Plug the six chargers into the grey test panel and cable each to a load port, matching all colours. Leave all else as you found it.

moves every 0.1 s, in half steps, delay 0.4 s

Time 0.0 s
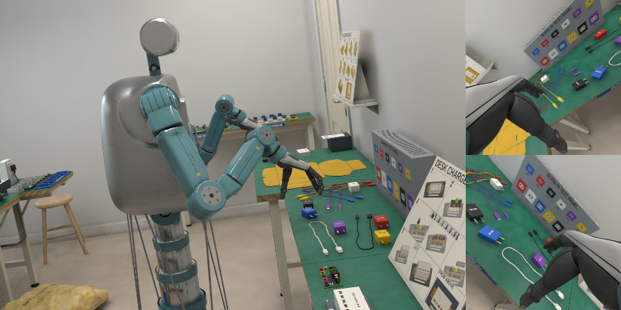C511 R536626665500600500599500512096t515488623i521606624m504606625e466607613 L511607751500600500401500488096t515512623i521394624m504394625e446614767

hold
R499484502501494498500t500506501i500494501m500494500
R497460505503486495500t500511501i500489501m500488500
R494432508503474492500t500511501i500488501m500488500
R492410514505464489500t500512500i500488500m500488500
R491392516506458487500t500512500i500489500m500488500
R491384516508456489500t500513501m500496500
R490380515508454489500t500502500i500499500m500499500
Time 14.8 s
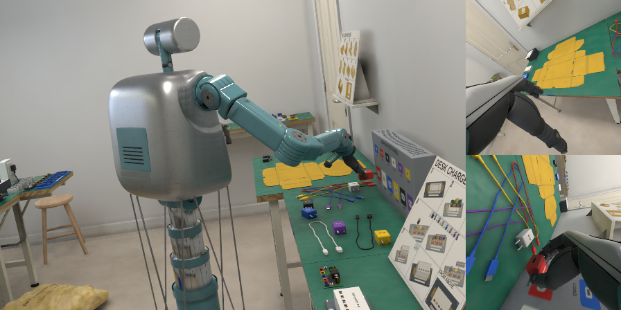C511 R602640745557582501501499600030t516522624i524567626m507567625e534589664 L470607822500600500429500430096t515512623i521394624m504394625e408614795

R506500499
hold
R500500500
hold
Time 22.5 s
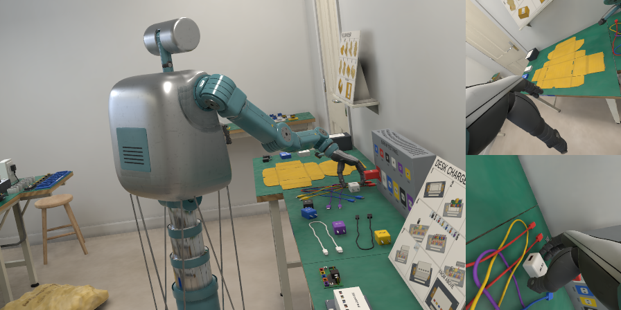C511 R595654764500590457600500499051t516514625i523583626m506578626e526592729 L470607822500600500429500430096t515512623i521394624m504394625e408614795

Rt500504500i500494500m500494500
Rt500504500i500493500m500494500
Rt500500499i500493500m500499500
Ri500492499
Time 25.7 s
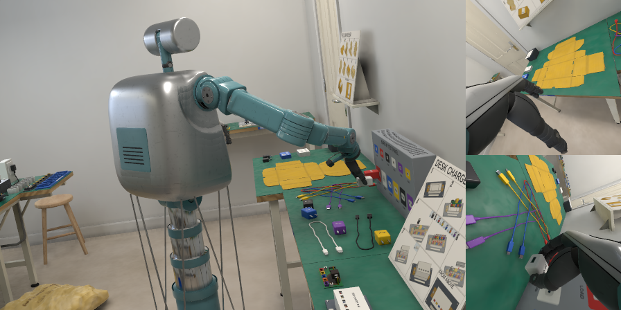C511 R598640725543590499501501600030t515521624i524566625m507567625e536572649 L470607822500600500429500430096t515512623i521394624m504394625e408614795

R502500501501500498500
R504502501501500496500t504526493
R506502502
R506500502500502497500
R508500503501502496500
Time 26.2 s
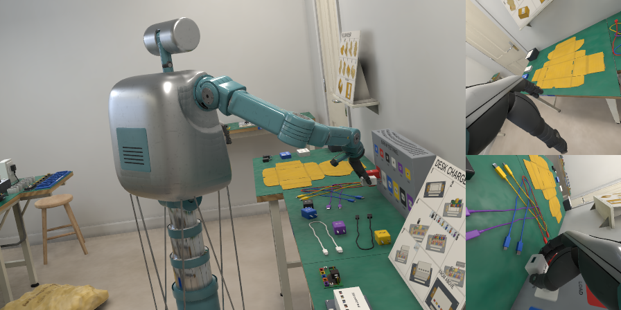C511 R601640725543590499501501600030t515521624i524566625m507567625e537573651 L470607822500600500429500430096t515512623i521394624m504394625e408614795

R506500502
hold
R502500501
R504500501
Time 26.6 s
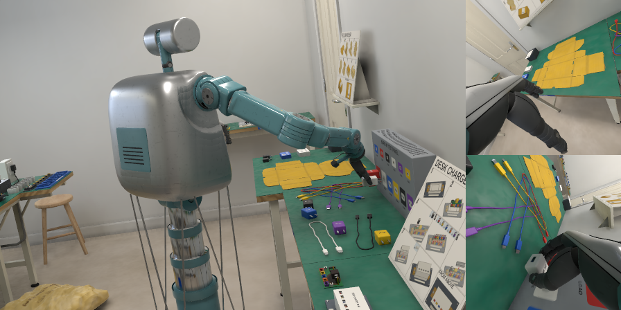C511 R602640725545589499501501600030t517521624i524567626m507566625e537574651 L470607822500600500429500430096t515512623i521394624m504394625e408614795

R507500500
R507500500
R507500500
hold
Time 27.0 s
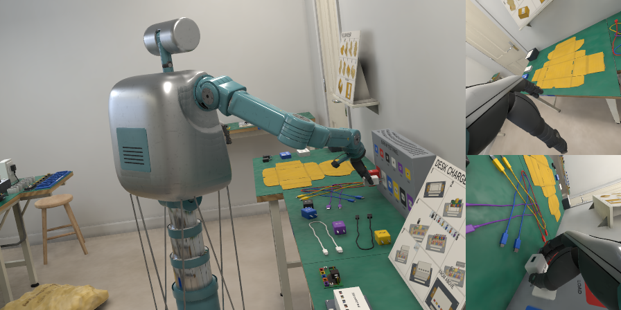C511 R603640725546589499502500600030t517521624i524567626m507566625e537575652 L470607822500600500429500430096t515512623i521394624m504394625e408614795

hold
hold
hold
hold
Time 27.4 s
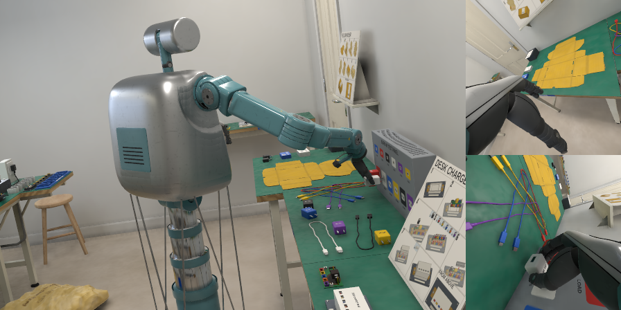C511 R604640726546589499502500600030t517521624i524567626m507567625e537575652 L469607822500600500429500430096t515512623i521394624m504394625e408614795

hold
R502500497
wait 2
R505500496t502531490i498485496m498486495
R510500497t504544481i496478492m498479491
R512498496t505546479i496476491m498477490
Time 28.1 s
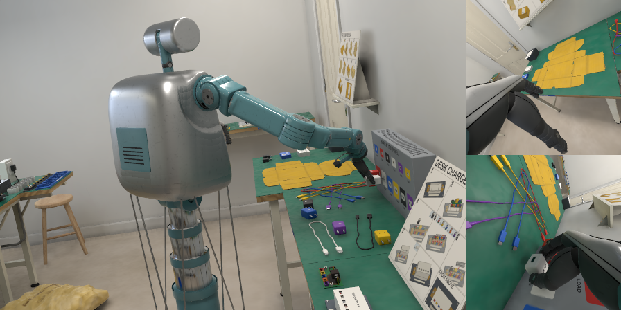C511 R605640726546589499502500600030t517521624i524567626m507567625e537575653 L470607822500600500429500430096t515512623i521394624m504394625e408614795

R515496496t505547478i496474490m499475489
R518496495
R520498497
R518498498
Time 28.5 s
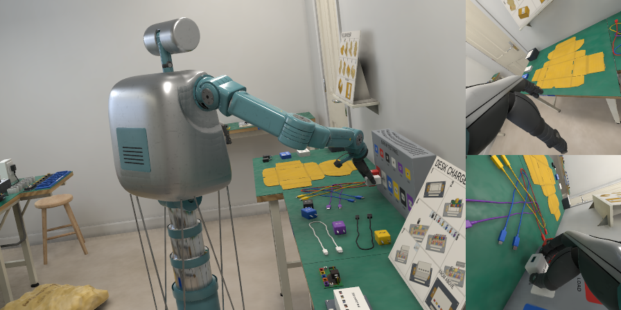C511 R605640725546589499501500600030t516522624i524567626m506567625e538575653 L469607822500600500429500430096t515512623i521394624m504394625e408614795

R516498499t504548477m493475488
R517496497
R520496497500502497500
R523496494
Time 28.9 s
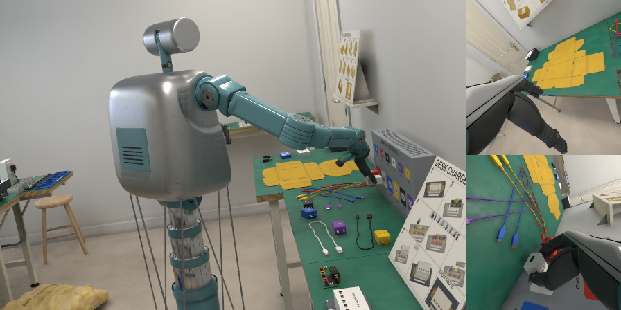C511 R607640725546589499501500600029t518522624i525566626m512566625e538576654 L469607822500600500429500430096t515512623i521394624m504394625e408614795

R527496492
R530494492t503546478
R533494491
R536494491
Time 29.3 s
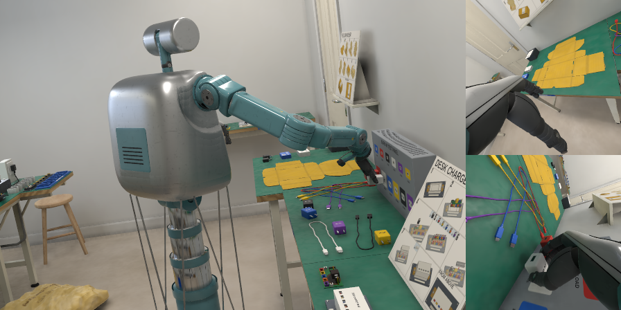C511 R607640725545589499501500600029t518523624i524567626m503567625e538576655 L469607822500600500429500430096t515512623i521394624m504394625e408614795

R537494492
hold
hold
R527496492
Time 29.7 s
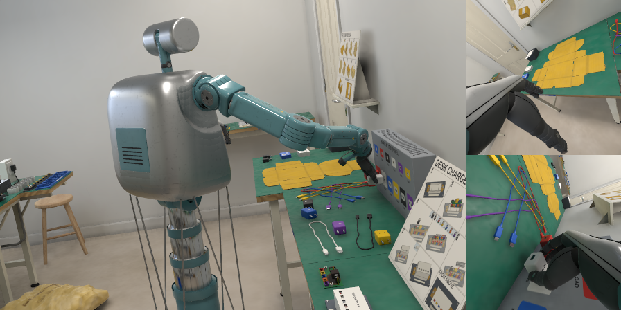C511 R608640726544590499501500600029t520523624i524568626m503567625e539577656 L469607822500600500429500430096t515512623i521394624m504394625e408614795

R519498494
R512502494
R506502495
R508502496
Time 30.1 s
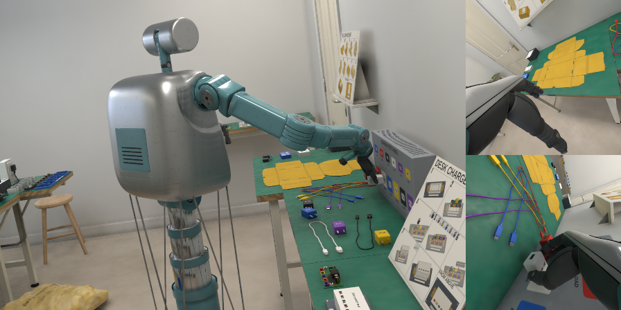C511 R608640726544590499500501600029t522523624i525568626m503566625e539577657 L469607822500600500429500430096t515512623i521394624m504394625e408614795

R508502496
hold
hold
Rt501536486i497479493m503480491
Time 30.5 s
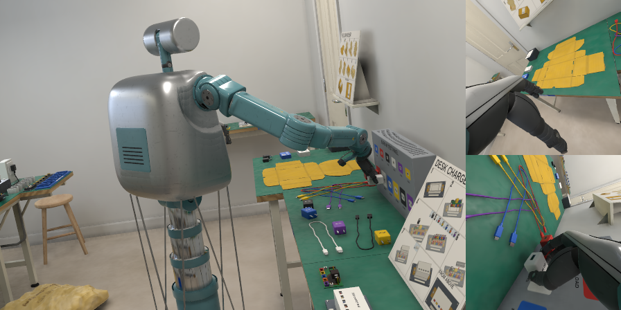C511 R608640726546589499501501600029t520523624i524568626m502567625e538576655 L469607822500600500429500430096t515512623i521394624m504394625e408614795

Rt500513497i499493498m502493498
Rt500499500i500501500m499500500
Rt500499500i500501500m499501500
Rt499498500i499501500m499501500
Rt499498500i500502500m499501500
Rt499495499i499505499m500504499
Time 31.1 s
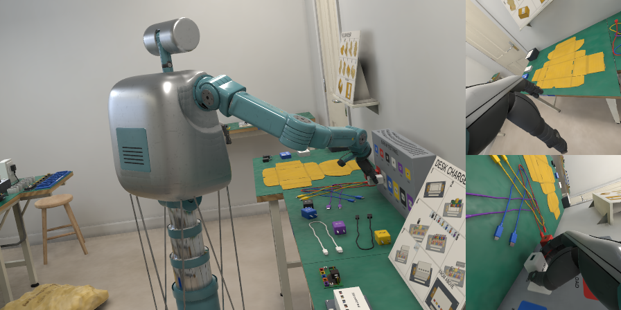C511 R608640725546589499502500600031t520523624i525568626m503568626e538576655 L469607822500600500429500430096t515512623i521394624m504394625e408614795

Rt497493500i500509499m501510499
Rt497496500i500506500m504510499
Rt497499501i500503500m504504500
R496500502
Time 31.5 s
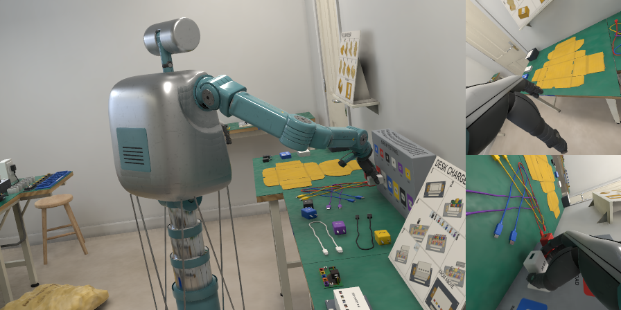C511 R609640725546589499502500600036t519520624i524571626m502571626e538576655 L470607822500600500429500430096t515512623i521394624m504394625e408614795

R477500501500498503500
R457500499499498504500t499501500
R437500495501498506500
R434502490501498506500
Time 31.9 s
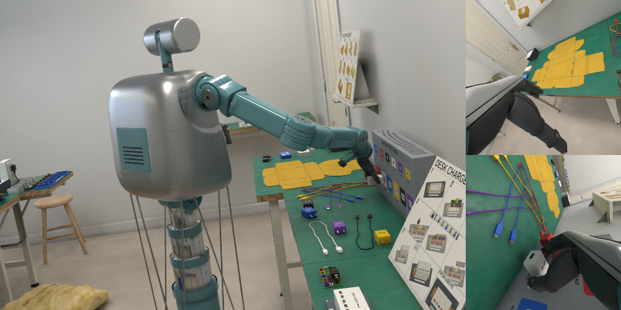C511 R609640725546589499502500600048t516515624i524578625m505579625e538577655 L470607822500600500429500430096t515512623i521394624m504394625e408614795

R456506472
R486510458
R506508463499500502500
R515504479
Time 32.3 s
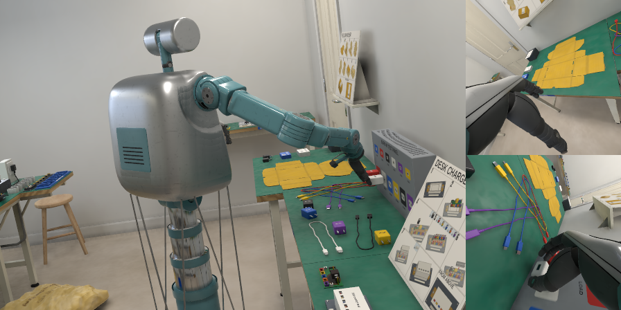C511 R599640724544590500501500600047t515516625i524578625m506578625e537573650 L470607822500600500429500430096t515512623i521394624m504394625e408614795

R517498493
R515496496
R517496497
R521494495
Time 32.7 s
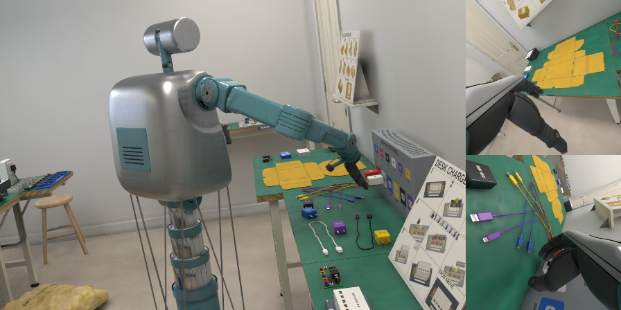C511 R596642718543591499501500600047t515516625i524578625m506578625e536567645 L470607822500600500429500430096t515512623i521394624m504394625e408614795

R525494496m499499500
R530492496m498498500
R532492496m497497500
R536492498m495496500
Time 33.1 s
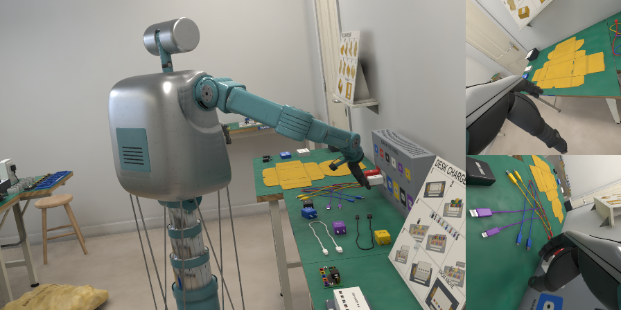C511 R598642717541591500500500600047t515516625i524578625m508579625e536568646 L469607822500600500429500430096t515512623i521394624m504394625e408614795

R540492499m494496500
R543492498m492495500
hold
R532496496m492494500
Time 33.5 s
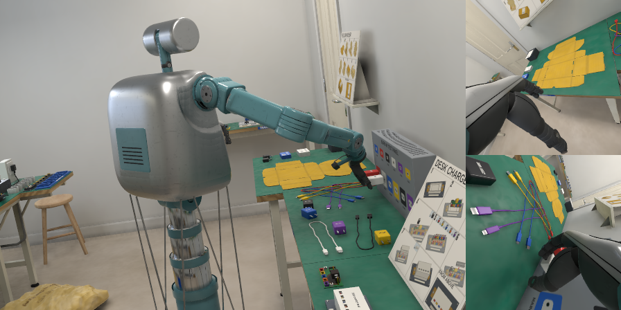C511 R599641716540592500498501600048t515516625i524578625m511580625e536569646 L469607822500600500429500430096t515512623i521394624m504394625e408614795

R517498497m491495501
R498500499m491494501
R484502501
R479504502
